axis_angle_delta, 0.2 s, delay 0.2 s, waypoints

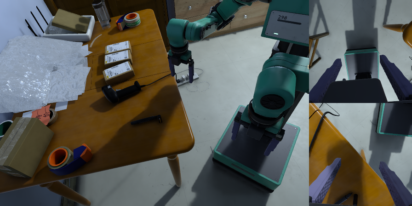R 250 -366 107, 0 0 -100, 0 100 0, 80. L 450 -15 177, 0 0 -100, 0 -100 0, 80. Camera 769 -9 729, -43 -47 -77, -58 80 -17

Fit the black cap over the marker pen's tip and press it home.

right position: 0.1 0.0 -0.6; rotation: -0.92 -0.39 0.02 0.1
left position: 0.0 0.0 -0.7; rotation: -0.70 -0.70 0.14 0.1
